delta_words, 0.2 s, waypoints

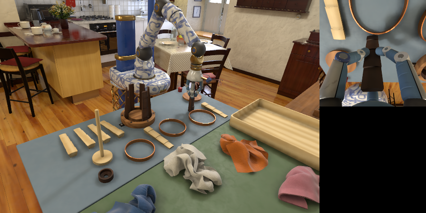R 205 491 1030, 0 100 0, -98 0 -21, 17, tips 0 -16 147, 15 7 147, -14 8 148. Base. Camera 598, 2 49 87, 100 -4 0

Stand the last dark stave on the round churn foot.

R up 1 close 15t500502499i494502497m516491490 B500500500
